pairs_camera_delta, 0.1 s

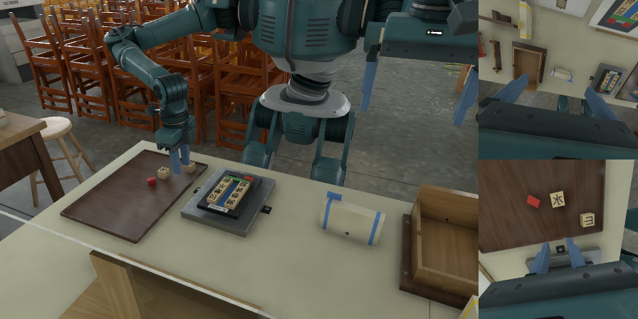R -151 14 841, 2 84 55, 38 -51 77, 33. L 244 -73 458, 2 84 54, -91 -21 36, 110. Base. Camera 538, -2 -84 -54

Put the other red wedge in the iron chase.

R: position x=-38 y=+0 z=+4 rotation rx=+0.1 ry=+16.6 rz=+11.2
